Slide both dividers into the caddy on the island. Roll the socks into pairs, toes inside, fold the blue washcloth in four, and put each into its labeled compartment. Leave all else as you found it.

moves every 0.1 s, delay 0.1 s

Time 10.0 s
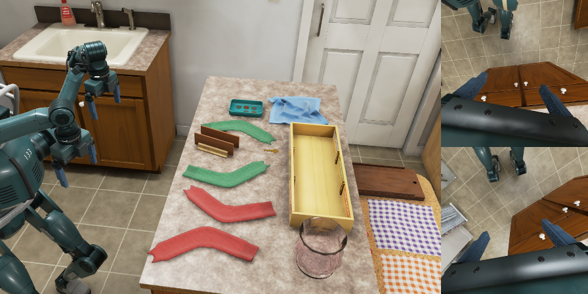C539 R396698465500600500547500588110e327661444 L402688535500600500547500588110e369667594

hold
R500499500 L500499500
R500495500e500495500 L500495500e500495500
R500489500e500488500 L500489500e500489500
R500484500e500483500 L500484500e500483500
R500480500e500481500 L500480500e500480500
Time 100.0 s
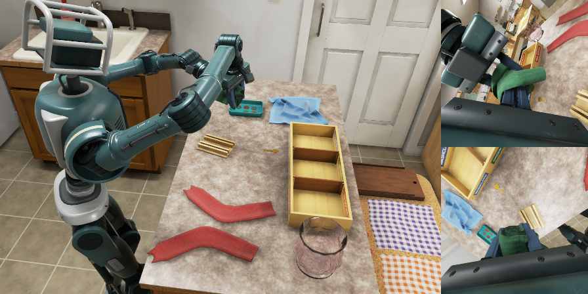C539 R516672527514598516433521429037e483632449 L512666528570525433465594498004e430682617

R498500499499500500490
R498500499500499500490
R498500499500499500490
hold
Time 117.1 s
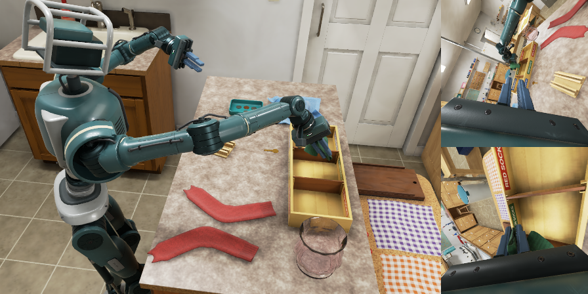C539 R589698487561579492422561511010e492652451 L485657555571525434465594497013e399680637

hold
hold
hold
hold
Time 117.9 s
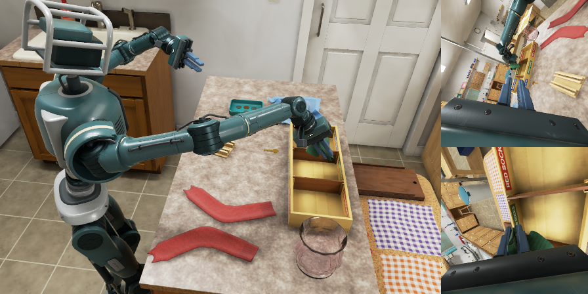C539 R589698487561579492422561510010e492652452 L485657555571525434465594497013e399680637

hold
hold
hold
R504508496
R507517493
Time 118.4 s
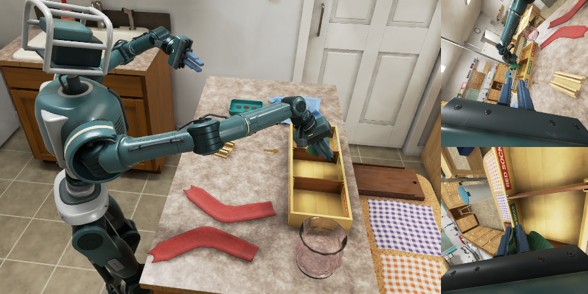C539 R589698487561579492422561511010e492653452 L485657555571525434465594497013e399680637

R508525493
R508527496
R506529498
R504529500
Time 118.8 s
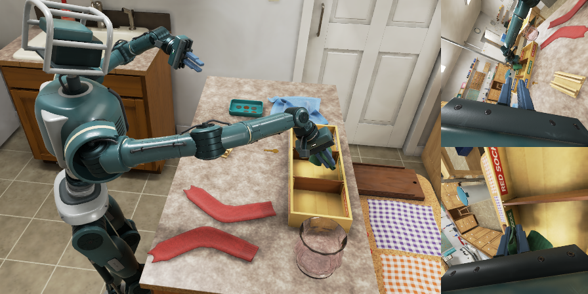C539 R592706485561579492422561511010e494658453 L485657555571525434465594497013e399680637

R500524500
R496518501
R493512500
R492509500500501500540
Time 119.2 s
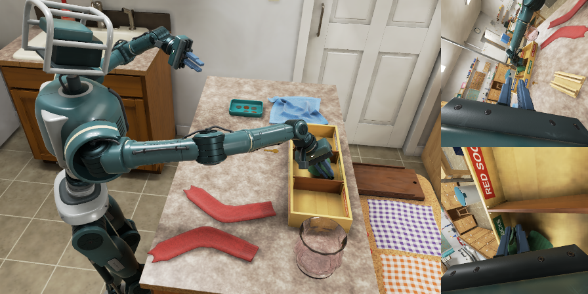C539 R593718485561579492422562510010e495663453 L485657555571525434465594497013e399680637

R494502501500501500540
R495496501500500500540
R496493500500500500540
R496493500500500500540
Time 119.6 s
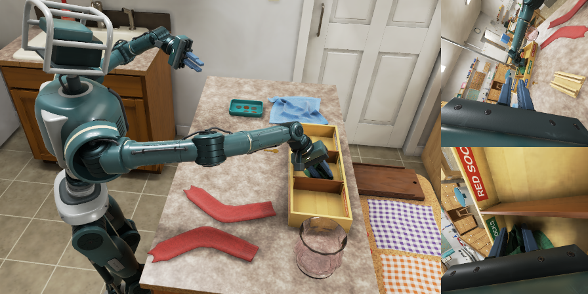C539 R590719485561579492422562511034e494661450 L485657555571525434465594497013e399680637

R496493501500500500532
R495493501
R495494501e499499494
R495493500e499500493 Le498497501
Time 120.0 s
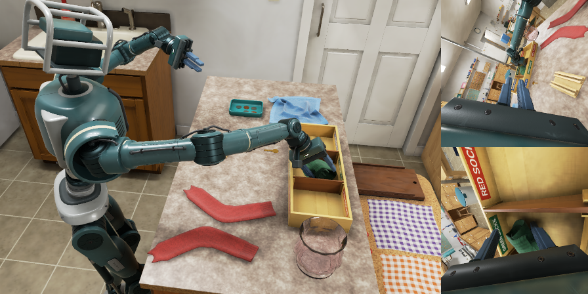C539 R588717485561579492422562511066e494659448 L485657555571525434465594497013e399680637

R493492500
R491490501
R490490502
R490490502
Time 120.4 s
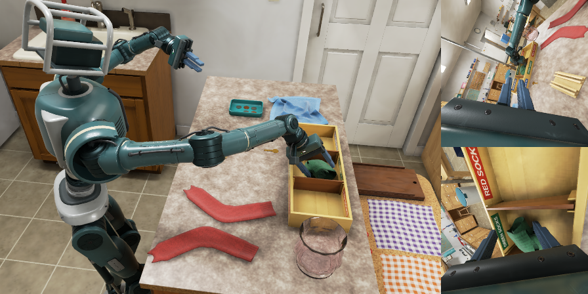C539 R585713486561579492422562511075e493657445 L485656555571525434465594497013e398679637

R490486501
R490483501
R490479501
R491480502
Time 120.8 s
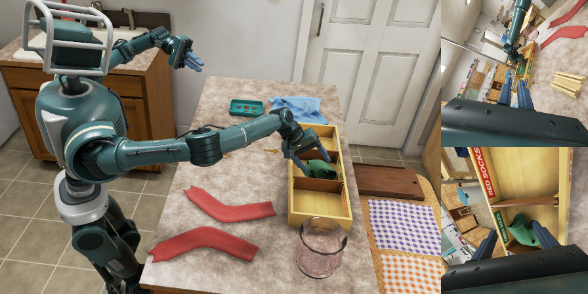C539 R581707486561578492422562511075e491654442 L485656555571525434465594497013e398679637

R495487501
hold
hold
hold
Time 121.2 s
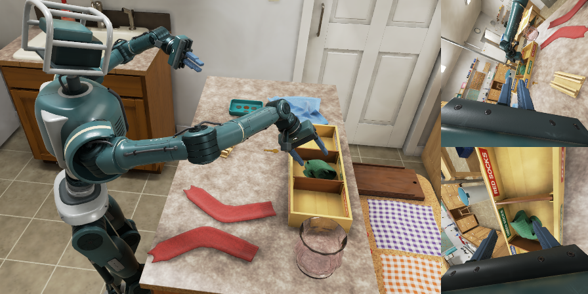C539 R578701487561579492422562511075e490651441 L485657555571525434465594497013e398679637

hold
hold
R488501503500499503460 L504501503505500496540
R475502507500497507460 L508502506513499490540
R463502510500495509460 L512503510522498484540
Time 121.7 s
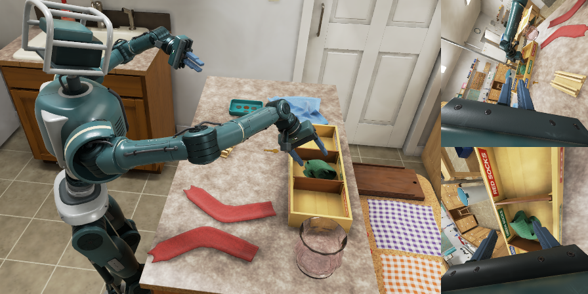C539 R577701487560580492421560511072e490650440 L485657556572525435467594500013e399679637

R455503512500495511500 L516503514529498478540
R450504513499494513500 L518502517535498475540
R449504514499494514500e495492493 L519501519539498473540
R448504514499494514500e495492494 L518499520541498474536
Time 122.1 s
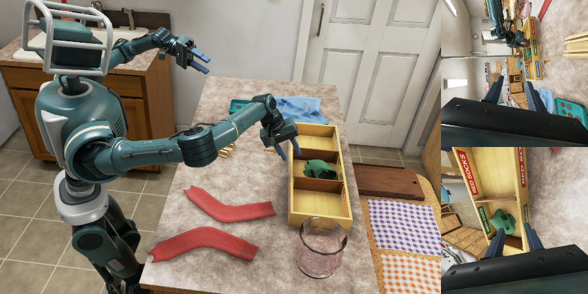C539 R561702491550587496413550505040e488648435 L491658560580526445491595531045e399678636

R448504513500494513500e496494495 L516498520543498475500
R449504513500494513500 L514496519544498476500
R449503513500494513500 L513495519544498477500e497492502
R448503514499494514500 L512493519544498478500e496490501
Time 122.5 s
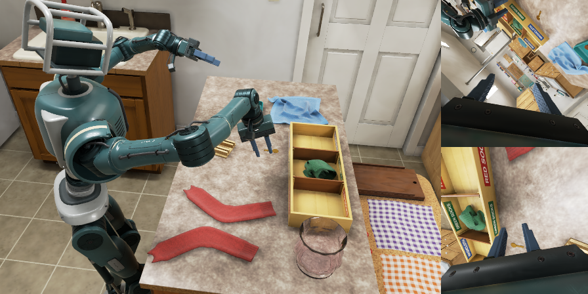C539 R537704498531595499405530495032e486645432 L499657570591520464523548585085e399676637

R448503514499494514500 L510492518545497479500e496490501
R449503514500495513500 L508492516546497481500e498492500
R451503512500495513500 L507491515547497482500e496492501
R460502510500495511500 L506490514547497482500
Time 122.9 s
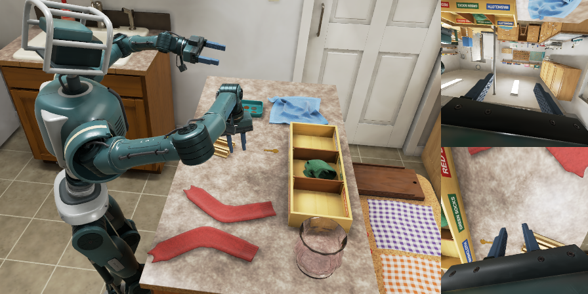C539 R515705504512599500402512487032e486644433 L504654577597510477525477594085e398672637

R470501507499496508500 L504489513548496483500
R484501504 L503489512548495484500
L502490510548495485500
L501490509548495485500
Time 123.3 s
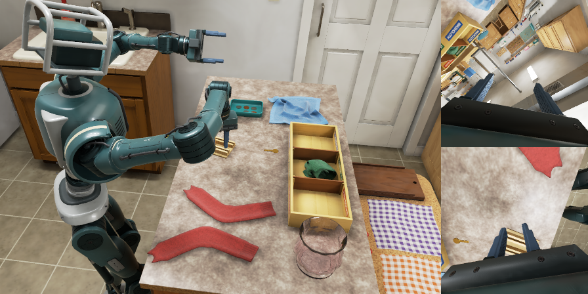C539 R501706507501600499402501481032e486644435 L506649583599498485506417555085e396669637

L500490508549495486500
L499492507549494486500
L498492506548493486500e494491500
L498493504548493487500e493489500
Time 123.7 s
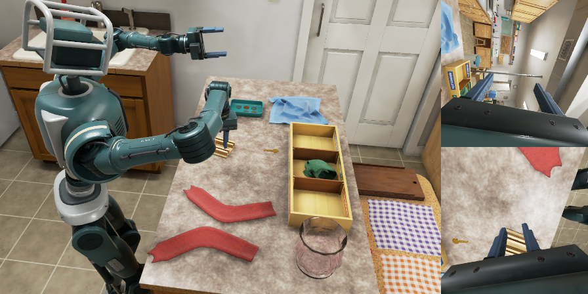C539 R501706507500600500402500481032e486644435 L506645587598486487484402486085e393666638

L497494503549492487500e493490500
L497496503549492487500
L496496502549492487500
L496498502549491488500
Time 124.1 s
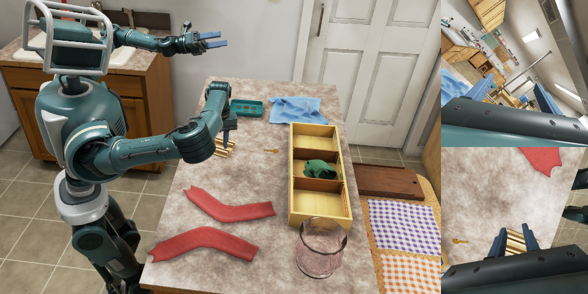C539 R502706507500600500402500481032e486644435 L505642588596477484473442423085e390662638

L495500501549491488500
L495501500549491487500
L495503500548491487500
L495505501548491487500
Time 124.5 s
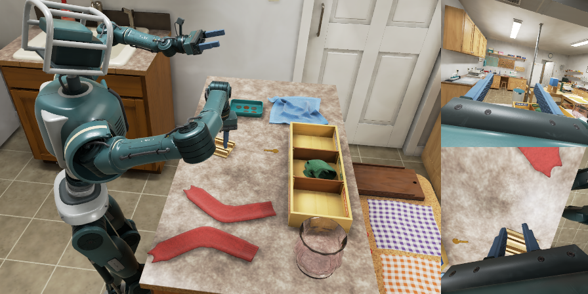C539 R502706507500600500402500481032e486644435 L503642588594473478481514403085e387659638

L495506501549492487500
L495507501549492487500e491494500
L495509502548492487500
L495511503548492487500
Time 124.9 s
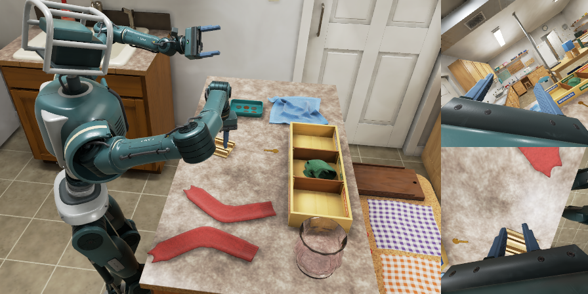C539 R502706507500600500402500481032e486644435 L501644589591473470502577436085e383658638

L495513504548492487500
L495513504548493487500
L494514505548494487500
L494516506548494487500e490499500
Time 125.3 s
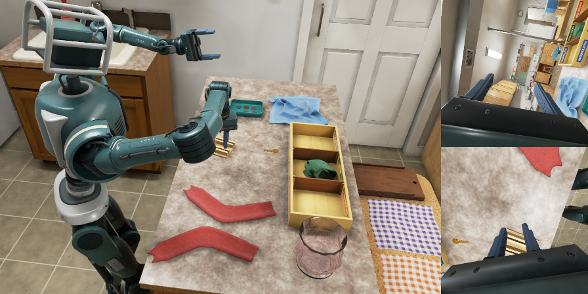C539 R502706507500600500402500481032e486644435 L498649590591479463524597503085e379658639

L494518507548495486500e490499500
L494518508548496486500e490500500
L494518510548496487500
L494517511545497488500
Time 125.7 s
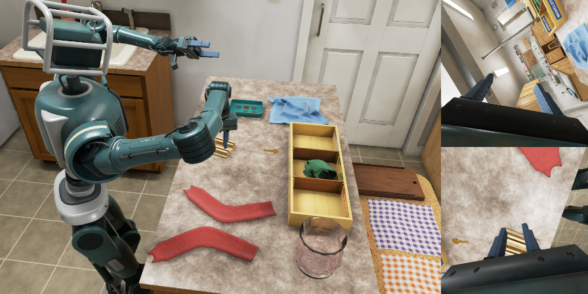C539 R502706507500600500402500481032e486644435 L496657593590488458539564567085e375658639

L495516510541498490500
L496513507531499492500
R500500500 L498509505520499495500
L499505503510500498500
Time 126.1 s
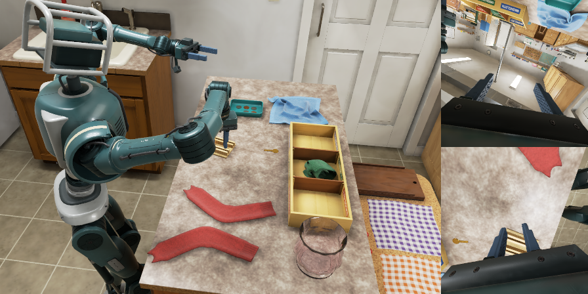C539 R502706507500600500402500481032e486644435 L493663597591498458542509590085e371656638

hold
L500500500500500500500
hold
L500500500
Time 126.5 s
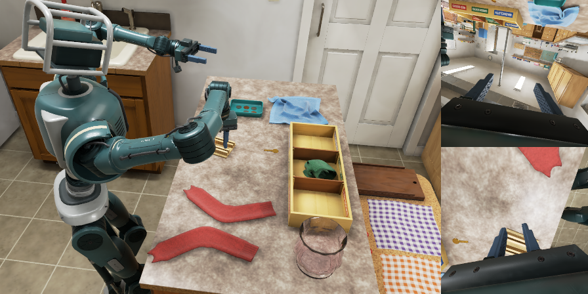C539 R502706507500600500402500481032e486644435 L493665597591500458542500591085e371656638

hold
B500503494
B501507483
B503512469
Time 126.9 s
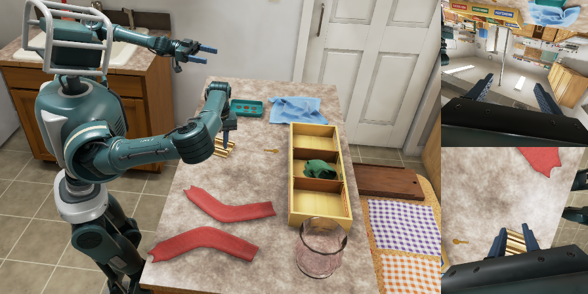C539 R501706507500600500402500482032e485644434 L494665597590500457543500590085e371656639

B504517458
B504522447
B505525439
B506528432
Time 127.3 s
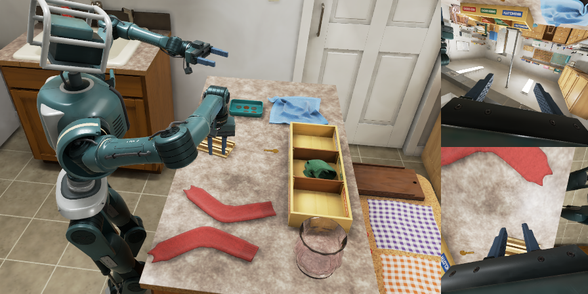C539 R499706499500600500400500496032e475644430 L504665589583500445555500583085e386656646

B506530427
B507531423
B507531422
B507531424
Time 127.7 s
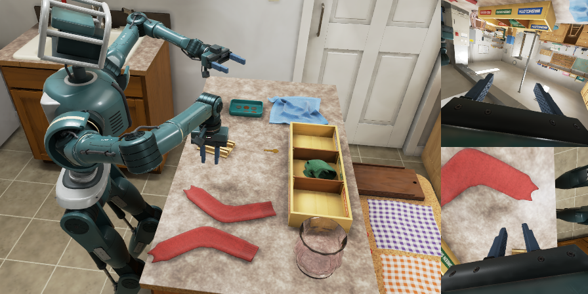C539 R493706487500600500402500518032e455644425 L518665574569500428572500569085e415656655

B506529428
B506527433
B505524440
B504521450
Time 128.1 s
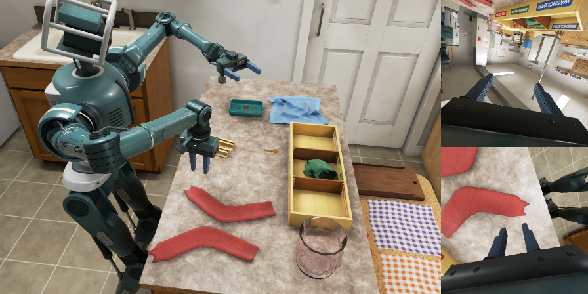C539 R485706477500600500408500538032e434644424 L528665557552500415585500552085e445656658

B503516460
B502511472
B501506484
hold
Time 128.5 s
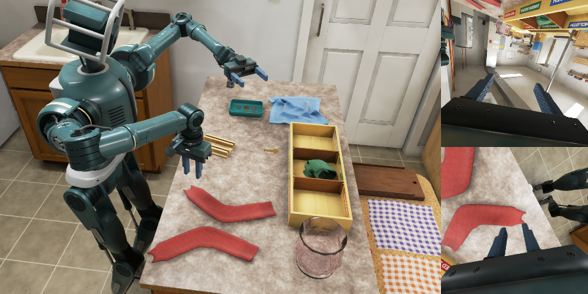C539 R480706473500600500412500548032e423644426 L531665547543500410590500543085e462656657

hold
hold
hold
hold
R500509501
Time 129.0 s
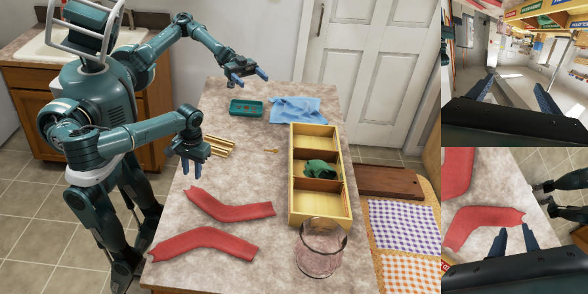C539 R480706472500600499413500548032e422644426 L531665547543500410590500543085e463656657

R501518501
R501528501500501500500
R502532502
R501531502
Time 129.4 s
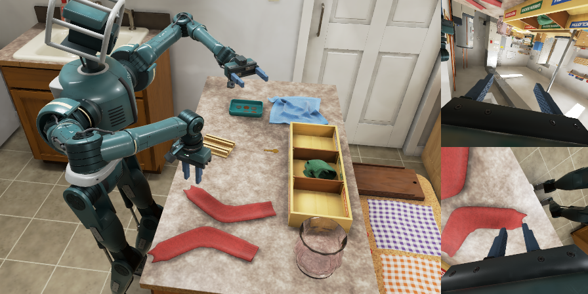C539 R481713473500600499413500549032e423647426 L531665547543500410590500543085e464656657

R500525501
R500518500
R500512500
R500507500
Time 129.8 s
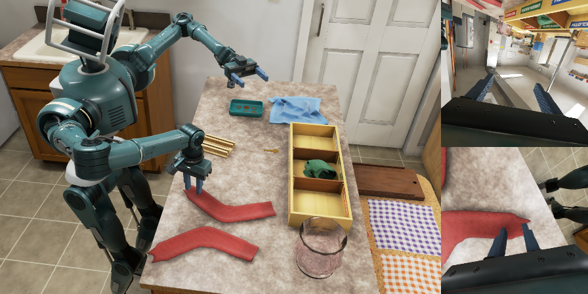C539 R481723473500600499413500549032e426651426 L531665547543500410590500543085e464656657

hold
hold
R500500500501500500490
R500500500501500500490
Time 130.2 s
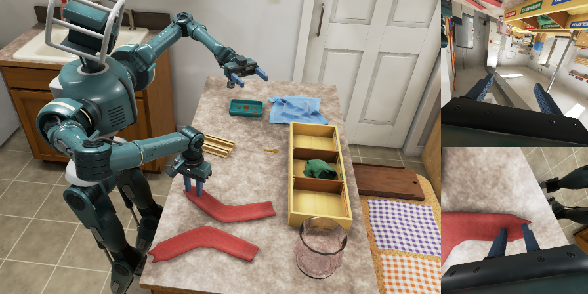C539 R481726473500600499413501549032e426652426 L531665547543500410590500543085e464656657

R500500500500500500490
R500500500500500500490
R500501500500500500490
R500501500500500500494
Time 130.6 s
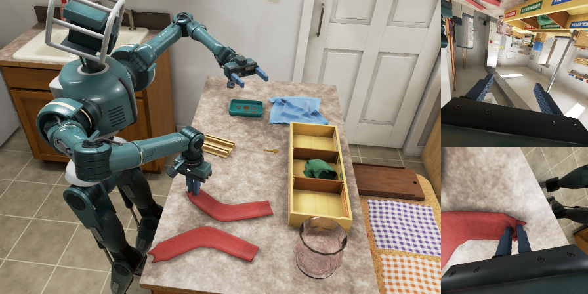C539 R481726473500600500413500549011e426652426 L531665547543500410590500543085e464656657

R500500500500500500494
hold
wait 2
R500501500500500500490
hold
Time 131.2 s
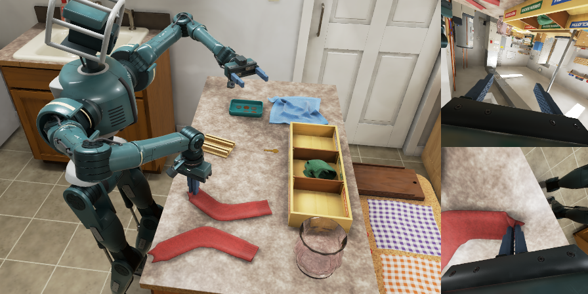C539 R481726473500600500413500549004e426652426 L531665547543500410590500543085e464656657

hold
hold
R501489499
R503478498
R505470498
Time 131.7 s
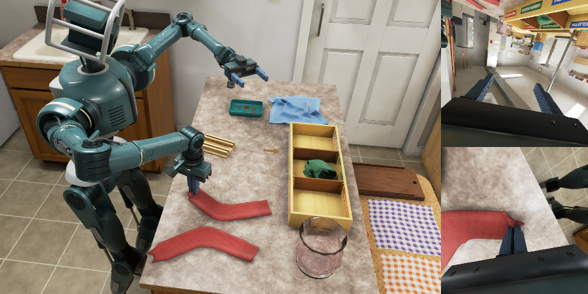C539 R481724473500600500413500549004e426652426 L531665547543500410590500543085e464656657

R507467497
R511460494e499483507
R514453492
R516449491
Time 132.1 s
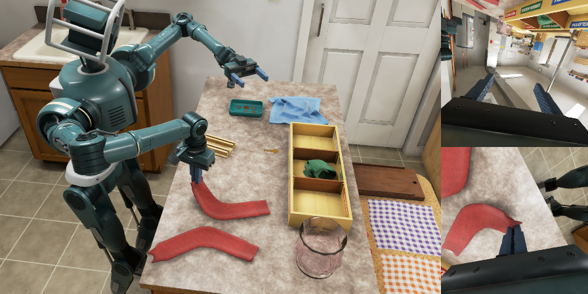C539 R484710471500600500413500549004e424646427 L531665547543500410590500543085e464656657

R517449491
R517450491
R516450491
R516450491
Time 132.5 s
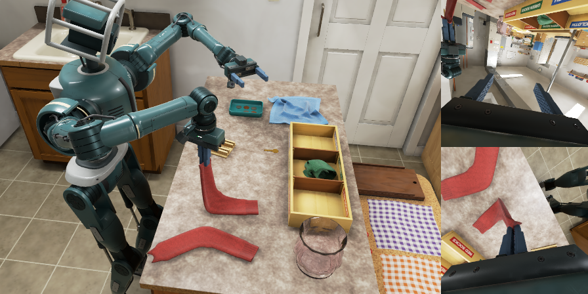C539 R491688467500600500413500549004e425639432 L531665547543500410590500543085e464656657

R517450491
R518451490499496499500
R518455489498489498500
R516471488498480497500
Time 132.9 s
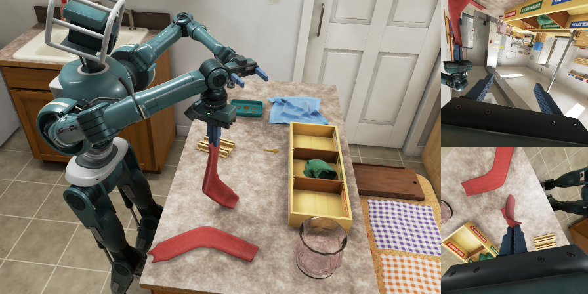C539 R497669464500600501413500549004e430633441 L531665547543500410590500543085e464656657

R513487489498472495500
R512497488497468495500
R511500489497468495500
R510501491498468495500
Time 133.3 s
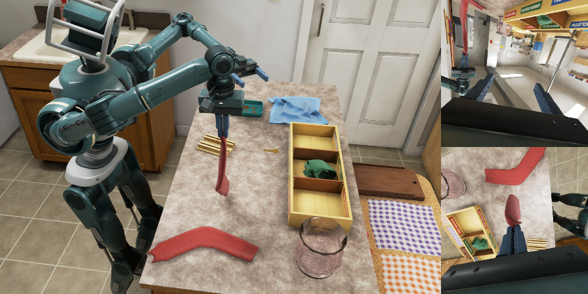C539 R503658459505600499402506517004e433632445 L531665547543500410590500543085e464656657

R510501491498467495500
R510501490497467495500
R510501491497467495500
R510500491497467494500
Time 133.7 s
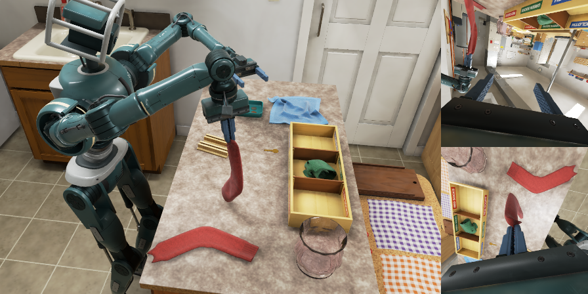C539 R508658454514599500408513464004e433634443 L531665547543500410590500543085e464656657

R510500490496468494500e499502497
R510500490494468494500e501501498
R510500491493468494500e501503497
R510500491492468494500e501503497
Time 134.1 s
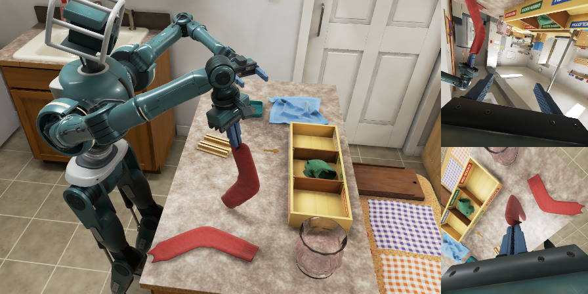C539 R513658450521598502436516425004e433636441 L531665547543500410590500543085e464656657

R510500490492469494500
R510500490491469494500
R510500490491469493500
R510500491491468493500
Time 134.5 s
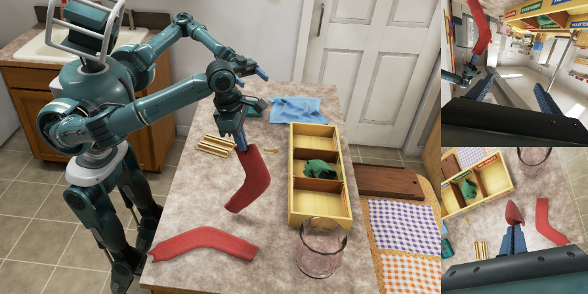C539 R517658446529596502478509403004e433638440 L531665547543500410590500543085e464656657

R510500491491468493500
R510500491491469494500
R510500491490469494500
R510500491489470493500
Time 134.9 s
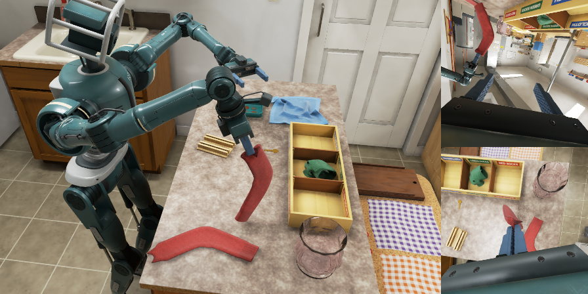C539 R521658442536593505524496403004e434640439 L531665547543500410590500543085e464656657

R510500491487470493500
R509499490486470493500
R510499491486471493500
R510500490486472492500
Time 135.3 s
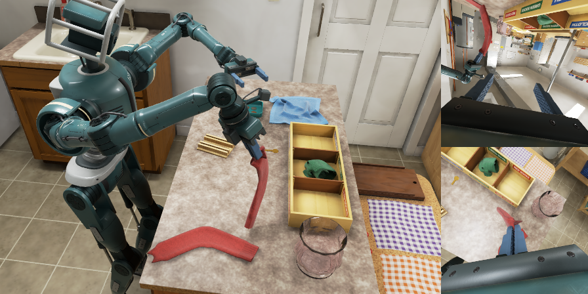C539 R525658438543590506562476426004e435642438 L531665547543500410590500543085e464656657

R510500490485471492500
R509500490485471492500
R510499491485471492500
R510500491485472493500
